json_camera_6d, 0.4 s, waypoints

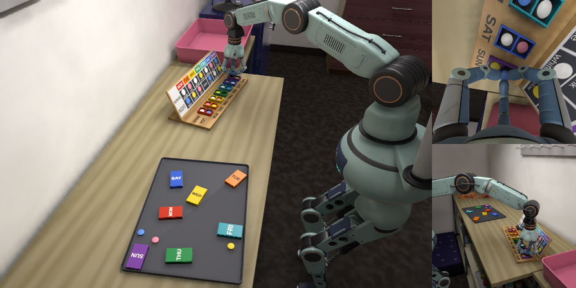R 80 -328 1484, 0 77 64, -87 -31 38, 12, tips 0 -14 132, 12 8 133, -12 7 132. Base. Camera 741, 0 -77 -64
{"arm": {"position": [0.080, -0.328, 1.484], "rotation": [-0.492, 0.552, -0.673, -0.871, -0.314, 0.378], "gripper": 0.012, "thumb": [0.000, -0.014, 0.132], "index": [0.012, 0.008, 0.133], "middle": [-0.012, 0.007, 0.132]}, "base": [0.000, 0.000, 0.000]}

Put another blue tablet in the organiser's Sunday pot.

{"arm": {"position": [0.073, -0.327, 1.489], "rotation": [-0.491, 0.555, -0.672, -0.871, -0.319, 0.374], "gripper": 0.000, "thumb": [0.000, -0.012, 0.132], "index": [0.009, 0.006, 0.131], "middle": [-0.009, 0.006, 0.130]}, "base": [0.000, 0.000, 0.000]}
